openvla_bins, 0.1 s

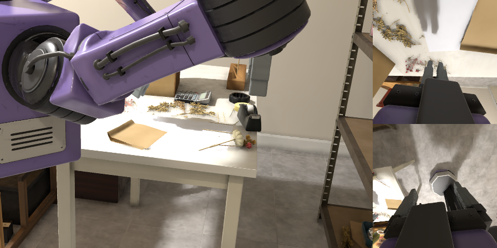R 123 -77 845, -7 93 36, -10 35 -93, 94. L -148 -100 1509, -36 77 53, -49 33 -81, 14. Camera 544, 7 -93 -36

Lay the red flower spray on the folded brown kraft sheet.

128 128 128 128 128 128 255 130 124 134 127 147 140 37
